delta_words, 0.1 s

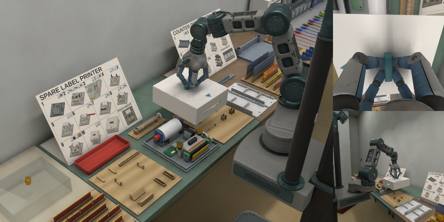R 118 930 1530, -10 99 9, -4 -9 99, 24, tips 0 -21 155, 21 0 156, 0 21 156, -21 0 155. Base. Camera 1130, 1 58 82, 100 -2 0

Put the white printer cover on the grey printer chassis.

R left 3 near 59 tipnear 1 close 14t500524485i464500474m500464474r534500476 B500500500
